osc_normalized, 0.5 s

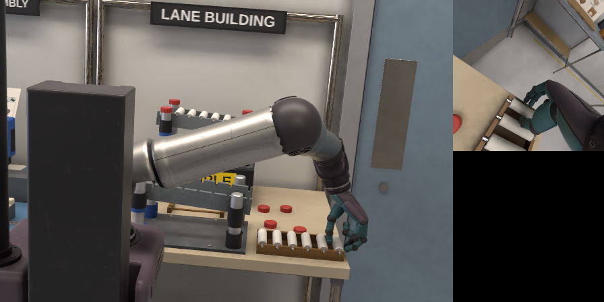R 369 -504 889, 1 26 -97, -6 -96 -26, 30, tips 15 25 124, 23 70 126, 6 69 126, -10 40 66, -21 39 60. Camera -931 -210 1408, 97 -1 -23, 1 -100 7

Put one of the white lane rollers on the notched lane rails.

[0.002, 0.013, -0.015, 0.000, 0.000, 0.000, 0.63, 0.005, 0.035, 0.000, 0.006, -0.043, 0.000, 0.000, -0.037, 0.000, 0.000, 0.000, 0.000, 0.000, 0.000, 0.000]
